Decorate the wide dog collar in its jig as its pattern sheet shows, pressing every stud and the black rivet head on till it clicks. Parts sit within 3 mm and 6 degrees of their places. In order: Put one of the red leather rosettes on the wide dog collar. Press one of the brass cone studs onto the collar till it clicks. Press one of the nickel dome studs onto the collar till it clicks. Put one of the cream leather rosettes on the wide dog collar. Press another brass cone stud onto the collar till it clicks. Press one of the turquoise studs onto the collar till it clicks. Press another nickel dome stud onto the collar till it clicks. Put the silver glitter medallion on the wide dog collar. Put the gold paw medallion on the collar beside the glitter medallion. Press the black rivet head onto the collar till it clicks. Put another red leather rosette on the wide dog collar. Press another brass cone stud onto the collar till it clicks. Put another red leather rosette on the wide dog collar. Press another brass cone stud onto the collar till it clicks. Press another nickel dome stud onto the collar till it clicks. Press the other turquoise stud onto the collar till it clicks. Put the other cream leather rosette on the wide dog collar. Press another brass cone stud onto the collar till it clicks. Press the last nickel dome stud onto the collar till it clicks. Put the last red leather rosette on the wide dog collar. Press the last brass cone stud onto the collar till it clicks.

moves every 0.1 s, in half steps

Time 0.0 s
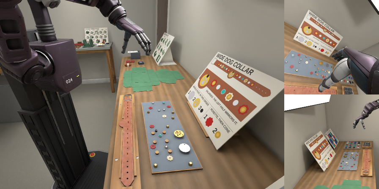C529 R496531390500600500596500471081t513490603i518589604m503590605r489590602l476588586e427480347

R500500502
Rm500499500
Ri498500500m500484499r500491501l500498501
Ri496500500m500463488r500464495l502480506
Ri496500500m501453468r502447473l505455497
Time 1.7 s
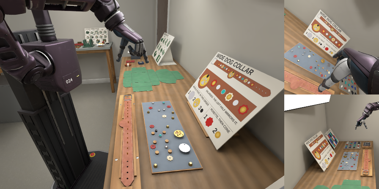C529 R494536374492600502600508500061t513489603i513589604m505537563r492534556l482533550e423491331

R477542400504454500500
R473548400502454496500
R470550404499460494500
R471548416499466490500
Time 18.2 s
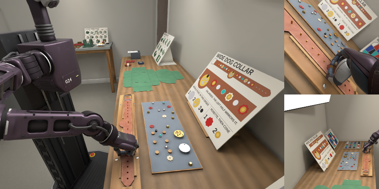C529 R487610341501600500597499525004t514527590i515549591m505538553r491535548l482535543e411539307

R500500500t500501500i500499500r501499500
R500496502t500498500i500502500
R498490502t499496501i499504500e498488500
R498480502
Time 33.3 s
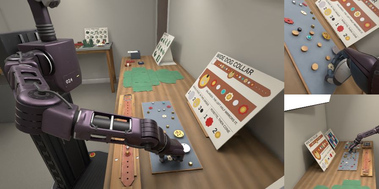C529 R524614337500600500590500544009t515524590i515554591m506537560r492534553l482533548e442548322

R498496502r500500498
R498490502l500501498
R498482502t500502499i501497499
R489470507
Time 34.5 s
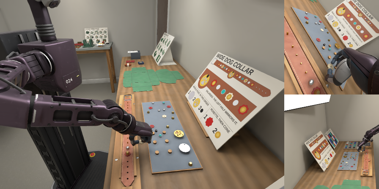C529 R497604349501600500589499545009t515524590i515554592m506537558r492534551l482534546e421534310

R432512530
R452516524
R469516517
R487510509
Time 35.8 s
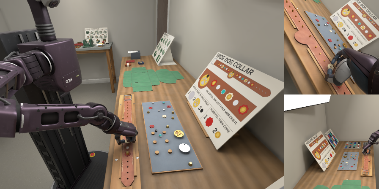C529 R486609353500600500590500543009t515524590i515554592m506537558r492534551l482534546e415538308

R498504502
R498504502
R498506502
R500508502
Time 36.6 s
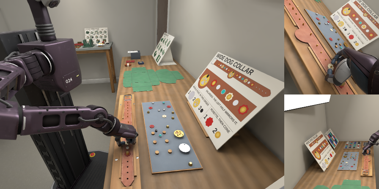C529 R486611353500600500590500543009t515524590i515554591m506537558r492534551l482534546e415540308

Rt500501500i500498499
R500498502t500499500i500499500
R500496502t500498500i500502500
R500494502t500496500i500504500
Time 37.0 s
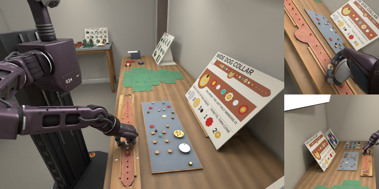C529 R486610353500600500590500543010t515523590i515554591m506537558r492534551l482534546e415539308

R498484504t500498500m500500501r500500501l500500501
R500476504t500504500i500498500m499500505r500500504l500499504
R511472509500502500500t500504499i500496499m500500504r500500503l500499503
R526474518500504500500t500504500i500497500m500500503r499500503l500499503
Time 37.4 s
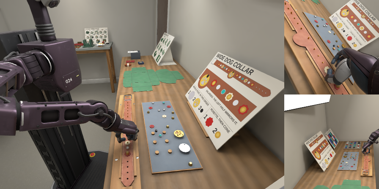C529 R487606354500600500591500542008t515524590i515554591m505537562r492534555l482533549e415538308

R551484532498506500500t500501500i500499500m500499500r499500500l501500500
R574494546498508500500t500501501m500500501r500500501l500500501e581492533
R591500557500512500500t500500499i500498500m500500499r500500499l500500499e596496546
R595500558500514498500t500500501i499500500m500500501r500500501l500500501e597500556
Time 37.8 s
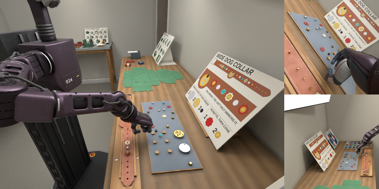C529 R503605363499600500593501536006t515525590i515553591m505537562r492534555l482533550e430536314

R597498560500514498500t500500501e594508562
R595500558500512498500t500500501i500501500m500500501e584512565
R587508553500512498500e572514564
R572518546500510498500t500500499l500500499e561520561
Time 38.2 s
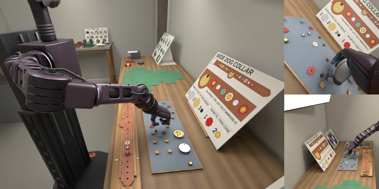C529 R522606374499600500596501527007t515525591i515553591m505536563r491534556l482533551e448538327

R553522534
R532524521500504498500
R515516509
hold
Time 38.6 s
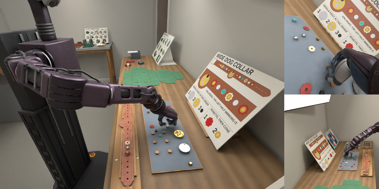C529 R528610378500600500597500525007t514525590i515553591m505536563r491534556l482533550e455542334

R498500502
hold
hold
hold
R502506502
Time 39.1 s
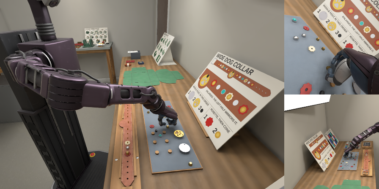C529 R528610378500600500597500525007t514525590i515553591m505536563r491534556l482533550e454542334

R504512502
R502514504
R500512504
R498508502
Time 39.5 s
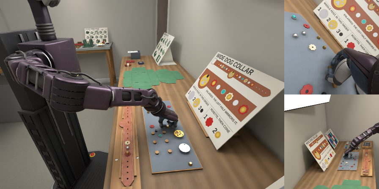C529 R529613378500600500597500525007t514525590i515553591m505536563r491534556l482533550e455544335

R498504502t500504500i500495500
R498502502500498500500
R498500502500496500500
R500500502t500500501i500497500
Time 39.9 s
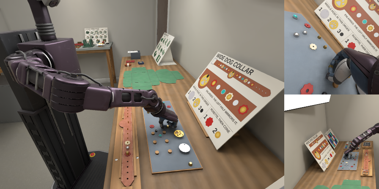C529 R528613378500600500596500527002t514528591i515550592m505536563r491534556l482533550e455544335

Rt500500499i500498499m500500499r500500499
Rm500500497r500500497l501500498
R498500502t501503499i501497499
Rm500500497l501500498
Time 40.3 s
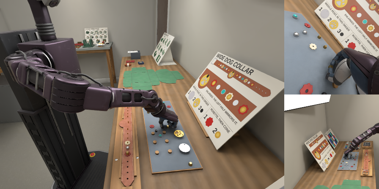C529 R529613378500600500596500527003t515527590i515549592m506536560r492534553l482533548e455544335

R498498502r500500498
R498490502t500503499m500500498l500501499
R496482502r500501498
R486470495l500501499
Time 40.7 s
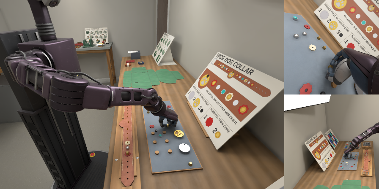C529 R528611378500600500596500527003t515528591i516549592m506537558r492534552l482534547e455543335

R473464486
R447462470
R424468458e443466441
R407480450e426478432
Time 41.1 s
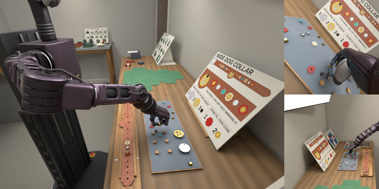C529 R516604371501600500596499527002t515528591i516549592m506536558r492535551l482534546e447538326

R401492446500502502500e416490433
R399498444
R401502446
R410506451
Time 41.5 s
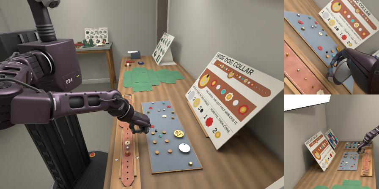C529 R496604359501600500597499526002t515528591i516549592m506536558r492535551l482534546e428537313

R422512458
R445516470498502502500
R466516483
R483512493
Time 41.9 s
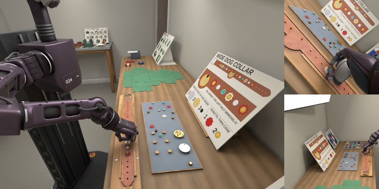C529 R486607354500600500597500525002t515528591i516549592m506536558r492535551l482534546e415539308

hold
hold
hold
R500502500
R500504500
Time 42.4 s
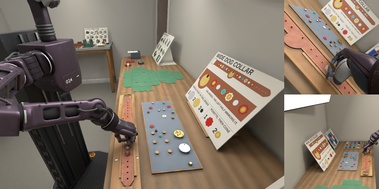C529 R486608353500600500597500525002t515528591i516549592m506536558r492535551l482534546e415540308

R500506500
hold
R500504502
R500504502
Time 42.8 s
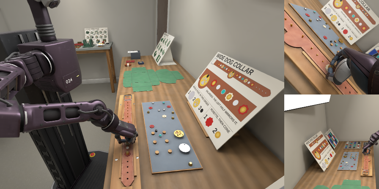C529 R486609353500600500597501525002t515528591i516549592m506536558r492535551l482534546e415540308

R500506502
R498506502
hold
hold
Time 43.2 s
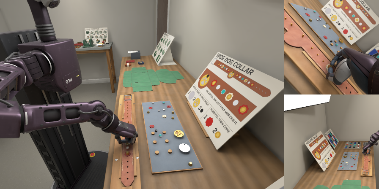C529 R486609353500600500597500525002t514528590i516549592m506536558r492535551l482534546e415541308

hold
R500500502
R500496502
R500492502
R498488502t502503499i500497499m500500499
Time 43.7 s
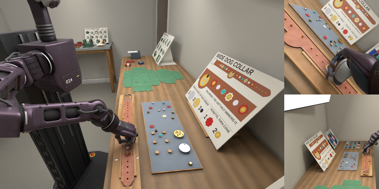C529 R486608353500600500597500525002t514528590i516548592m506537558r492535551l482534546e415540308

hold
Rt500502499i500498499
Ri500498500
Rt498503501i500496501m500500505r500499504l500499504
Rt499503501
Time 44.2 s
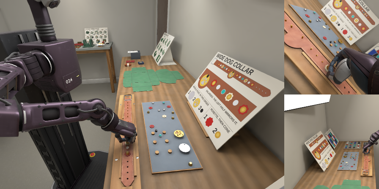C529 R486608353500600500597500525000t514532590i516544592m506536559r492534553l482533548e414540308

Rt500504501i500498500
Rt500504500
R501500506t501501499i501497498
R501502508t501502498i501496498m500500498r500500498l500500498
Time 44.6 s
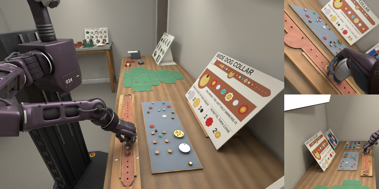C529 R486608353500600500597500525000t515534591i516543592m506536562r492534555l482533550e415540308

hold
R498502504t500502499m500500497r500500497
R498504502l501500498
R498506502m500500498r500501498
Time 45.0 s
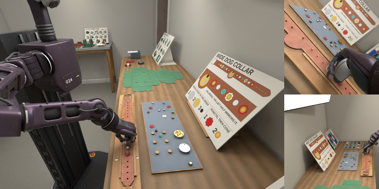C529 R486608354500600500597500525000t515533590i516542591m506536559r492534552l482533547e415540308

R500508502
R500508502500500500500l500501499
R500510500
R500512500
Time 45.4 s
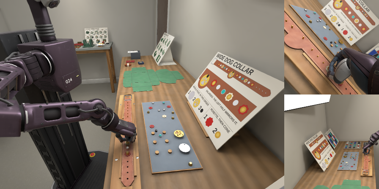C529 R486608354500600500597500525000t514533589i517542591m506536558r492535551l482534546e415541308

hold
hold
R500508500
R498502500
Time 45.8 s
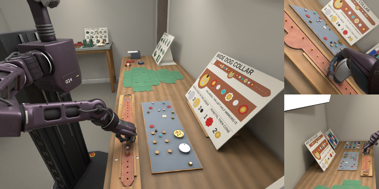C529 R486608354500600500597500525000t514533589i517542591m506536558r492535551l482534546e415541308

R498498500
R500496502
R500496502
hold
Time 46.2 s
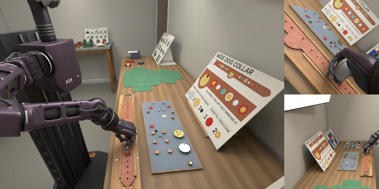C529 R486608354500600500597500525000t514533590i516542592m506536558r492535551l482534546e415540308

hold
hold
R500498498
R500498496
hold
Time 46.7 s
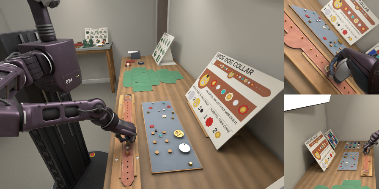C529 R486607353500600500597500525000t514533590i516542592m506536558r492535551l482534546e414540308

hold
R500500502
hold
R500500502
R500502502
R500506502
R500508502
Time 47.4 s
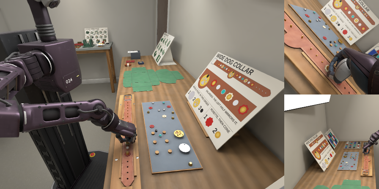C529 R486608353500600500597500525000t514533590i517542591m506536558r492535551l482534546e415540308

R498510502502500500500t501505497i501495497
R498514500t502512493i502489492
R500516500t503518488i503484487m500501498r500500499l500500499
R500516500i502485489m500500497r500500498l500500498
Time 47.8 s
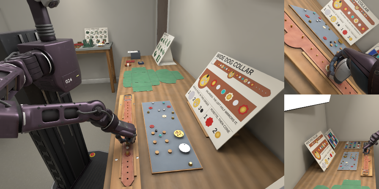C529 R486608353501600501597499525000t513534589i517541590m506537557r492535550l482534546e414541307

Rt504518490
Rm500500498r500501498l500501498
Rm500501498
Rr500501498
hold
R500502498
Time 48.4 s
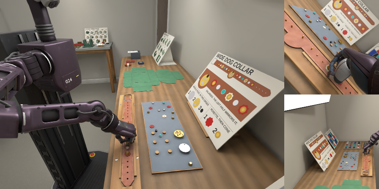C529 R486608353501600501597499525000t513534589i517541590m506538553r492536547l482535543e414541307

R500490498
R502480500i503484487
R502476504t504517488
R511482509498502500500t503511492i502490492m500500502r500500501l500500501
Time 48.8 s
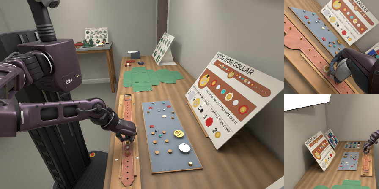C529 R486605353500600501597500525000t513535590i517541591m506538553r492536547l482535543e414540307

R525492512498504500500t502499498i500503498m500499506r500499503l500500503
R552498522500508500500t501491501i498512500m500499507r500498507l500499503
R575500530500512500500t501490502i498512501r500499504l501498505e573494528
R591500534500514500500t500492502m499500504e590494541
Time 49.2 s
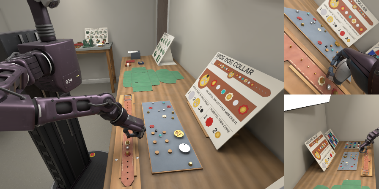C529 R496605356500600500598500520003t514528590i515551591m506536560r492534553l482534547e424539311

R595500536500514500500t500496500r500500502
R587506535500514498500l500500501
R571518530500512498500l500500501
R550522520500508498500r500500502
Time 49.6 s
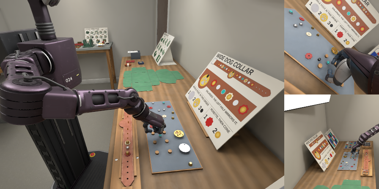C529 R514606363499600501599501510008t514525590i515554591m505536562r492534554l482533549e440540321

R531524513498504498500
R515516507
R504506504500502498500
hold
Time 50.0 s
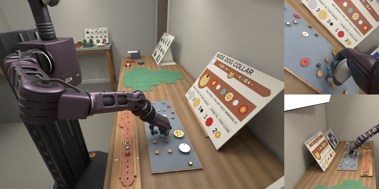C529 R518610364500600500600500508008t514524590i515554591m505536562r492534556l482533550e444543324

hold
R500504502
R502510502
R502512502
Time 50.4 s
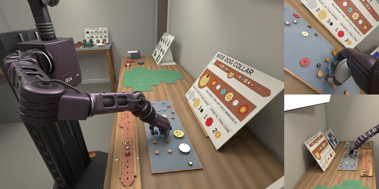C529 R519611364500600500600500508008t514524590i515554591m505536562r492534556l482533550e444544324

R500512502
R498508502
R498504502t500505500i500495500
R498502502500498500500
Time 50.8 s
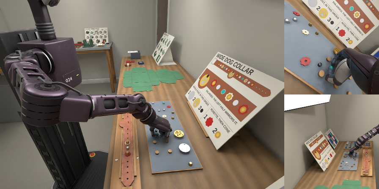C529 R519613364500600500600500508007t514525590i515553592m505536562r492534556l482533550e445545324

R498500502500496500500
Ri500495500
Rt500498499i500498499r500500499
Rt501499499i501497498m500500498r500500498l500500498
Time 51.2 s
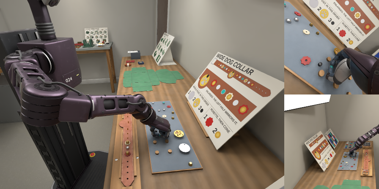C529 R519613364500600500600500510003t514527591i515549592m505536562r492534556l482533550e445545324

Rt501502498i501496498m500500497r500500497
Ri500497499l500500498
Rm500500498r500500498l500501498
R498490502t500503499m500500498
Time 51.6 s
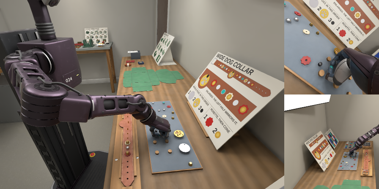C529 R519613364500600500600500509003t515527590i515549592m505536559r492534553l482533547e445545324

R496480502r499501498
R486470501498498500500
R472466498498496500500
R445466495500492500500
